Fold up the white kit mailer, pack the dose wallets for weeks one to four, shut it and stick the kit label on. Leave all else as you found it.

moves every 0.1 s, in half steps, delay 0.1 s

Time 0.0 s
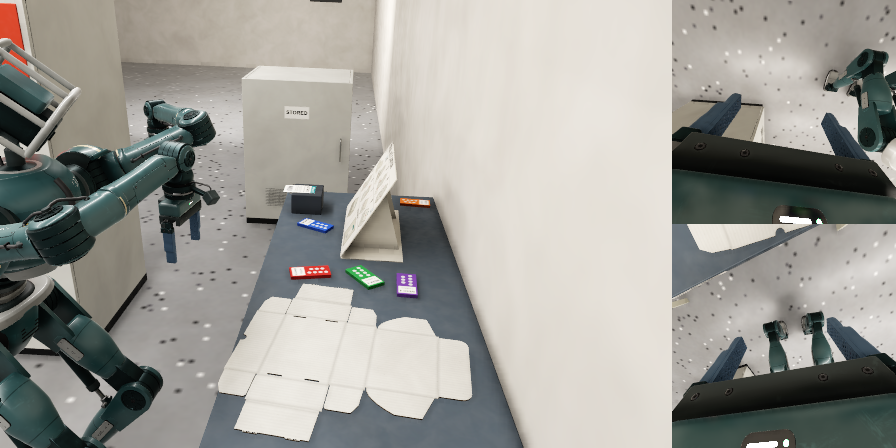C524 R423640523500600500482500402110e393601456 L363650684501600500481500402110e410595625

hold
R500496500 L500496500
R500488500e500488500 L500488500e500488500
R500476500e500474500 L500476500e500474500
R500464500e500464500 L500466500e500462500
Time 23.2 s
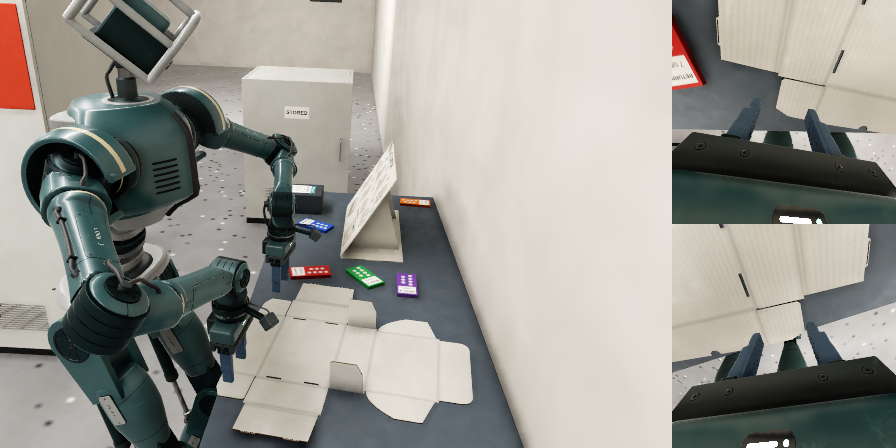C524 R460676468501600506482506402060e435600398 L477677552499600495482495402060e467610628

hold
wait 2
R499538493 L498536486497500500500
R496570487503500500500 L498570474496500501500
R497566491 L496566479
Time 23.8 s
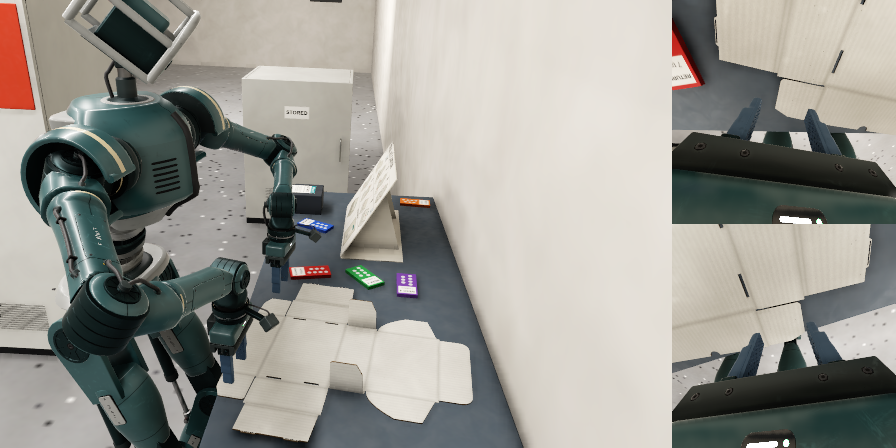C524 R460679468501600506482506402060e435601398 L477679551499600494482494402060e467612627

R499538499501500499500 L498538489
R500518506 L499518496499500499500
R501506507 L500508497
R502506514 L498508489
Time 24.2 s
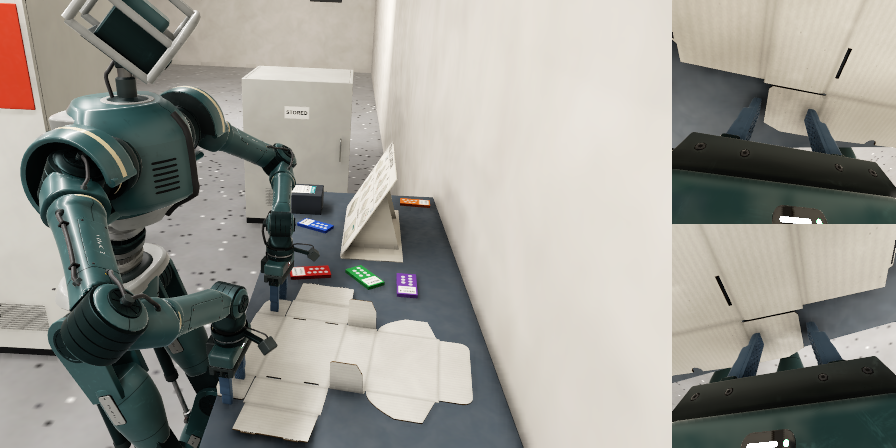C524 R460688467501600506482507402060e434605399 L476689548499600494482494402060e467617623

R504504521 L496506481
R504500521 L496502481
R502494511 L498496486
R501488507 L499490493
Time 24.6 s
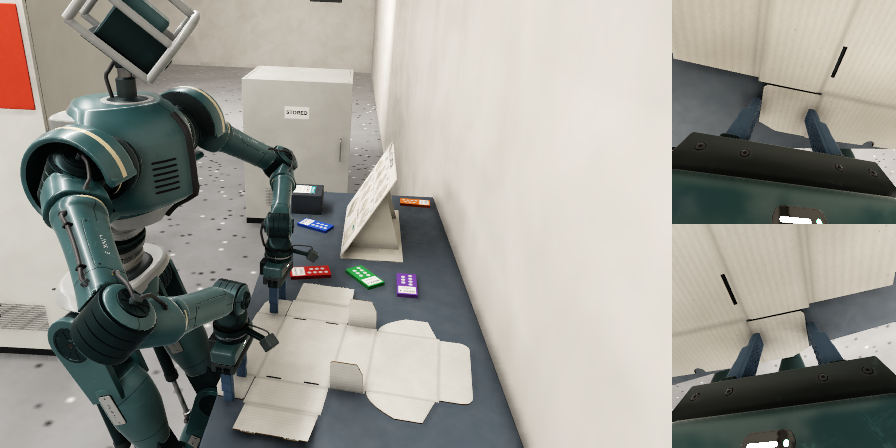C524 R460688469501600505481505402061e436606401 L476689546499600495482495402062e468618621

R501482507 L499482493
R501476510 L499474490
R501472513 L498472489
R502480511 L498480489
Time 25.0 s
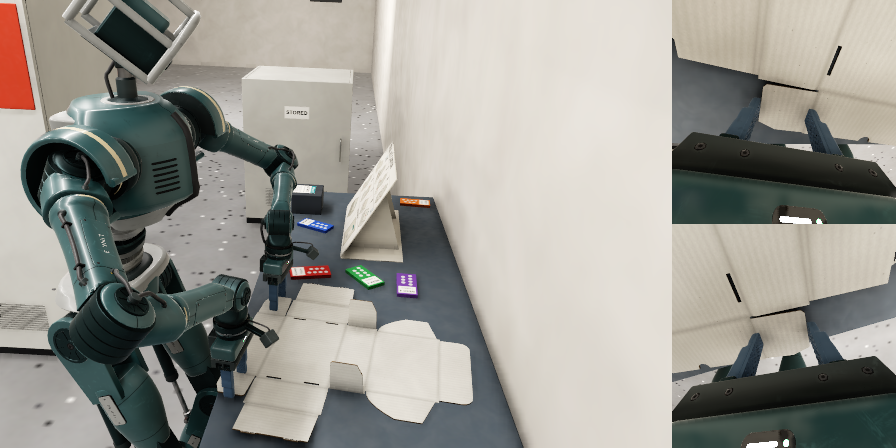C524 R460686469501600506481506402061e436605400 L476687546499600495482494402062e468617622

hold
hold
hold
R502486514 L498486489
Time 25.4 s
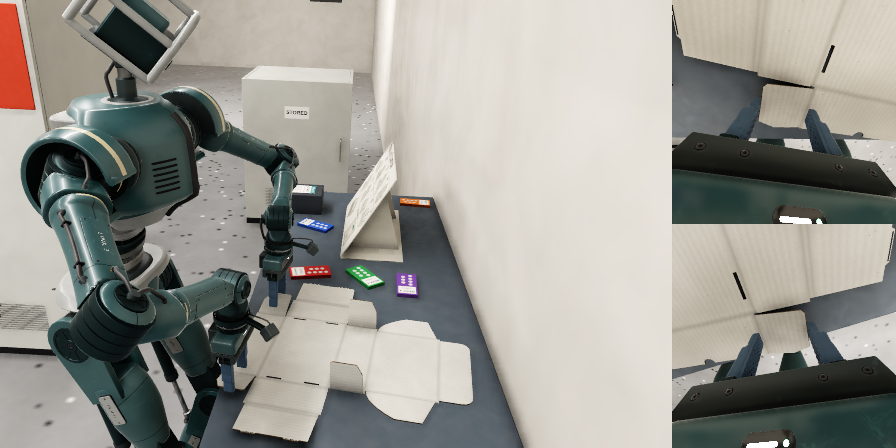C524 R460683470501600506481506402061e436604400 L476684545499600495482494402062e469616622

R504478519 L496478484
R502492511 L498492489
R500512500 L500514500
R498522486 L502524514
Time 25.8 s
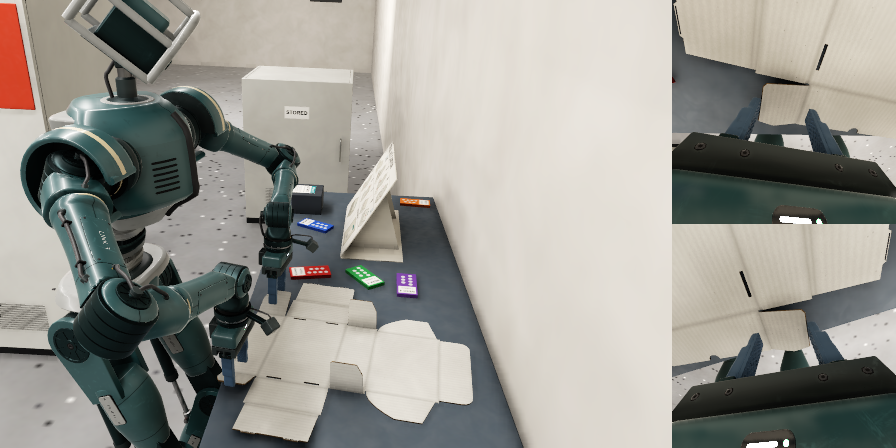C524 R460681470501600505481505402062e437603400 L475681544499600495482495402062e470616621

R497522476 L503522524
R496524479 L502522520
R497524494 L501524507
R501516510 L499516490
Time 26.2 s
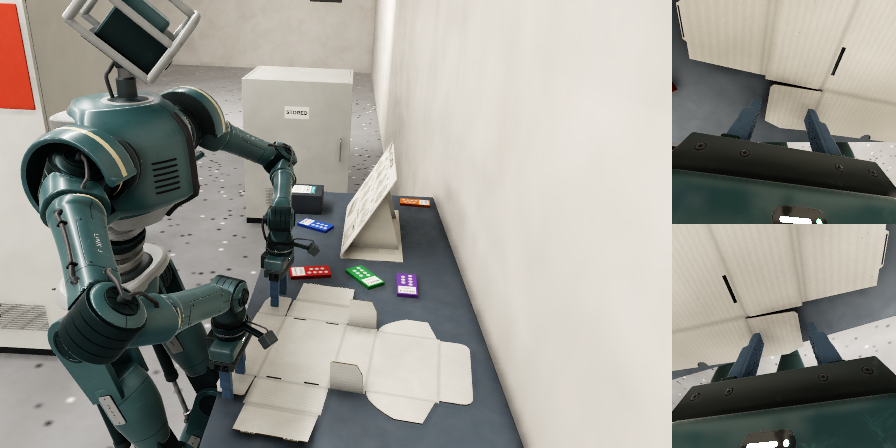C524 R460685467501600507482507402060e433604398 L476685548499600493482493402060e467616624

R504502519 L496502481
R502482517 L496484484
R502468514 L499468487
R504460521499500499500 L498460480500500500500
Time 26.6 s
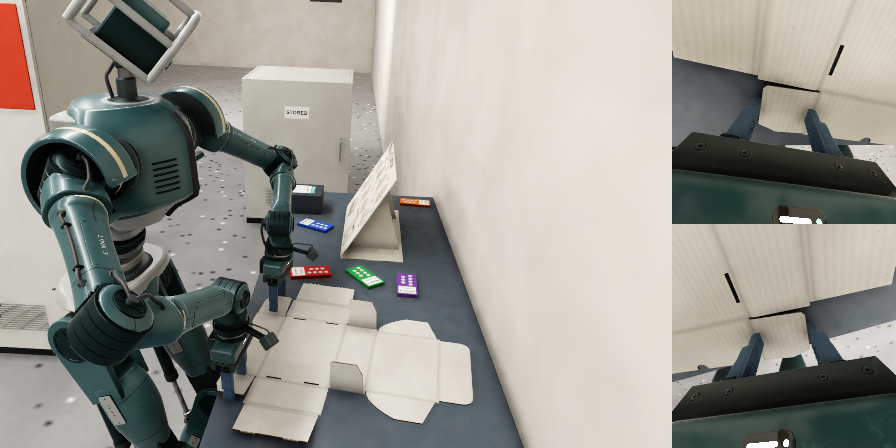C524 R460687469501600507482507402060e435605400 L476688546499600493482493402060e468617622

R507460531497500500497 L495462469503500500497
R510464546e542494527 L491464456
R512470557504498499490e544498533 L490468446497502500500
R510480557507500499500 L490478446494500500492
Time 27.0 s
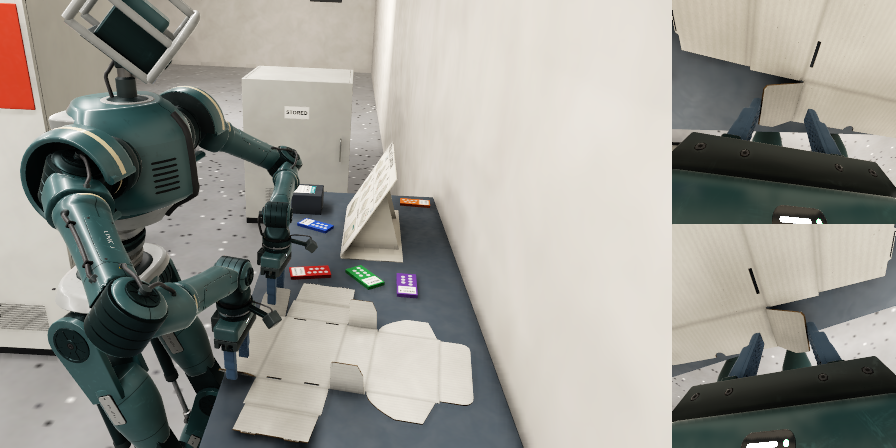C524 R461679473501600504481504402059e441603403 L475680542499600496482496402059e472617617

R510488554510500499487 L490488446490500501480
R508498550517500498500 L492500450484500504500
R507508543524500494486 L493508457476500506486
R506522536527500494500 L493520463472500505500
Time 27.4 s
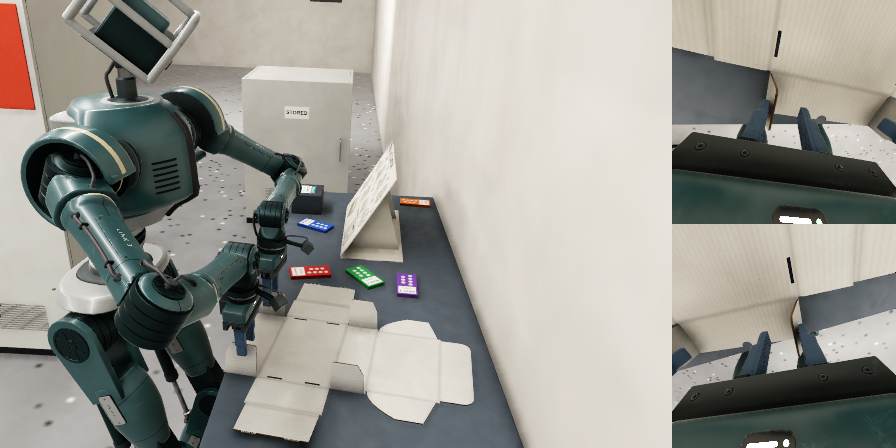C524 R463675486502599511482511402038e446605408 L473676529498599489482489402038e475620610

R506532530528500495497 L493530469472500505496
R505542523526500495500 L494542476474500505500
R502546517523500495500 L496544481476500503500
R500530511514500498500 L499530490
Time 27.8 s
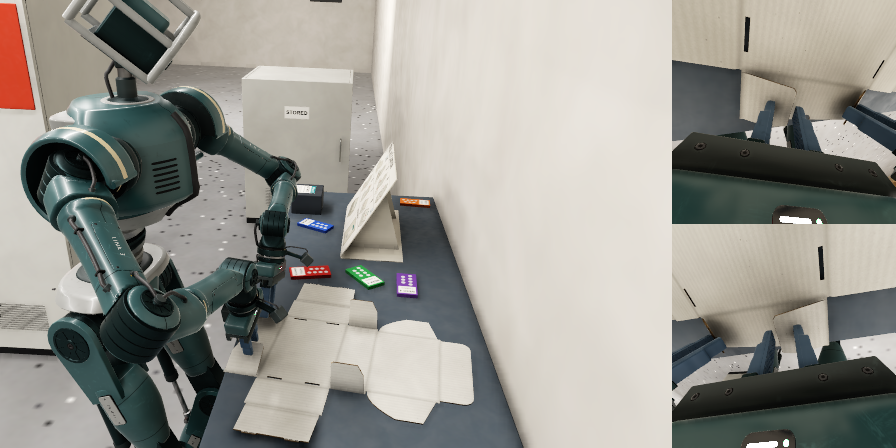C524 R465681493506595531482531407026e441610406 L471682522494595469483469407026e470623613

R500506500503500500508 L500506500497500500508
R498476489484500504500 L504474513516500496500
R495450472467500506523 L507450531533500494523
R493448457462500506500 L509450544538500494500
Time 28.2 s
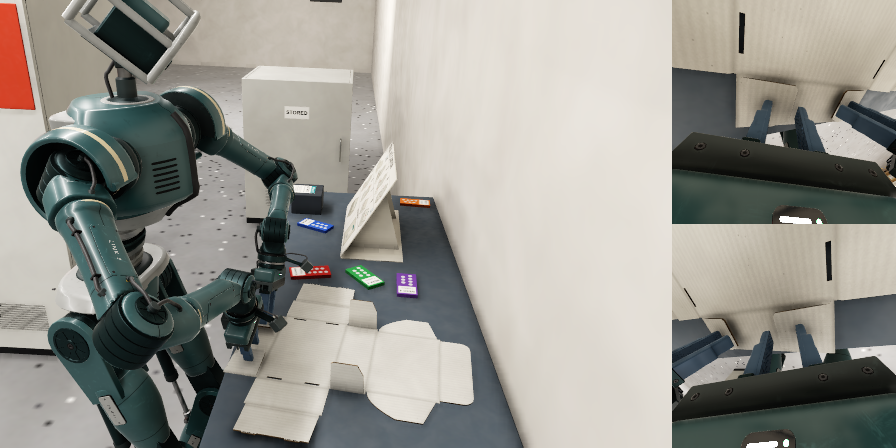C524 R465684493506594535483535408032e440611406 L471685521494594465483465408032e469624614

R490460449463500507509 L510462551538500494510
R491452456473500506500 L509452544528500495500
R503440465484500504478 L505440534516500493478
R542456472493500504500 L496460528506500478500
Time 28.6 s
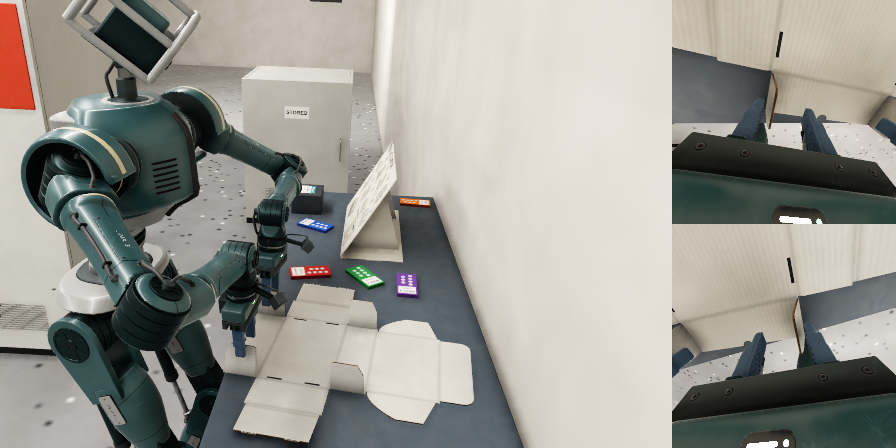C524 R463672484501600508482508402052e446604407 L473673531499600492482492402052e476618611

R583480474496500507500 L485486522500500459500
R604494476498500510500 L480498519497498450500e480524505
R607498477500500508500 L481498518497498453500e479528498
R605498475498500507500 L487496509498498469500e487520495
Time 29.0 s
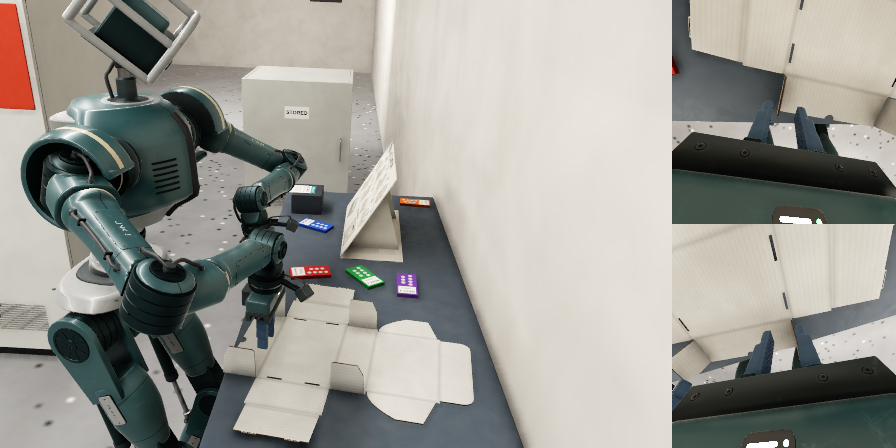C524 R477667478496600504482504402030e449598408 L471668537524597494481498402030e474618613

R604498474498500507500
R607498474498500507500
R605496475498500507500
R605496475498500507500
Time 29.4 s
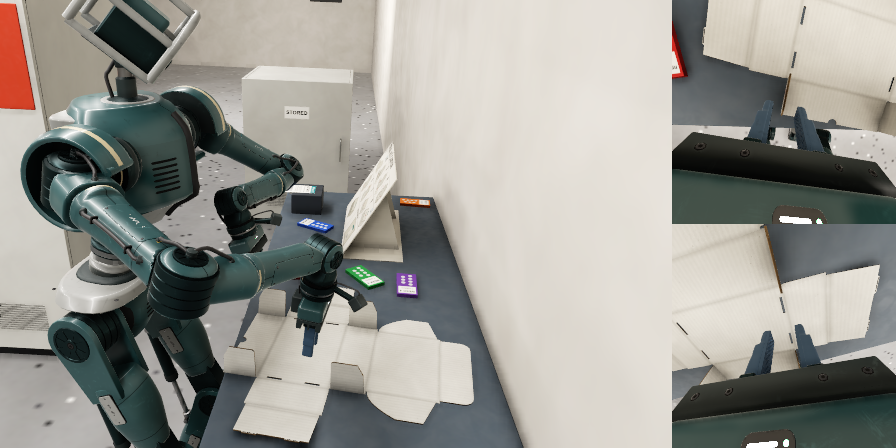C524 R500666472490599504482502402030e457597415 L469667538537593493482500402030e473621612

R598498476498500504500
R563500485499500501500
R521500494
hold
